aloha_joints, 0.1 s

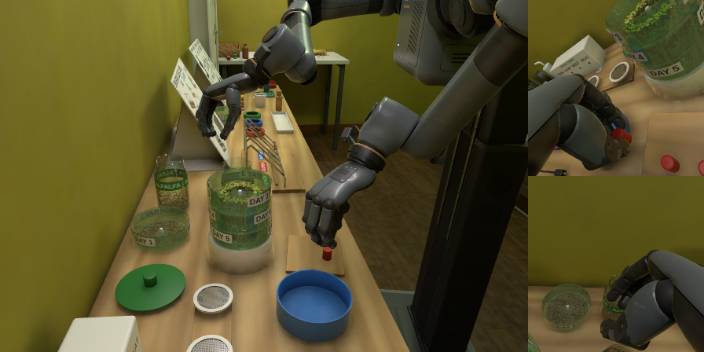R joints 85 13 -91 90 36 -71 133, 553 226 1012, 14 39 -91, 97 -26 3, 23, tips 17 27 123, 25 66 125, 6 67 124, -14 67 121. L joints -19 113 -47 140 -7 -57 137, 325 407 891, 2 8 -100, -80 -60 -6, 10, tips 17 -33 123, 25 -60 125, 6 -58 125, -13 -54 121. Torso joints 723. Base. Camera 384 983 1273, 8 -90 -43, -100 -9 1
[-0.333, 1.973, -0.825, 2.440, -0.122, -0.987, 2.394, 0.11, 0.017, -0.033, 0.123, 0.025, -0.060, 0.125, 0.006, -0.058, 0.125, -0.013, -0.054, 0.121, 1.483, 0.234, -1.595, 1.572, 0.631, -1.245, 2.320, 0.24, 0.017, 0.027, 0.123, 0.025, 0.066, 0.125, 0.006, 0.067, 0.124, -0.014, 0.067, 0.121, 0.723, 0.000, 0.000, 0.000]

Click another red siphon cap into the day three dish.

[-0.238, 2.261, -0.868, 2.447, -0.165, -0.733, 2.527, 0.00, 0.018, -0.038, 0.122, 0.025, -0.055, 0.124, 0.006, -0.057, 0.123, -0.013, -0.054, 0.121, 1.484, 0.372, -1.603, 1.705, 0.671, -1.305, 2.289, 0.24, 0.017, 0.028, 0.124, 0.025, 0.066, 0.125, 0.006, 0.067, 0.124, -0.014, 0.066, 0.121, 0.722, 0.000, 0.000, 0.000]
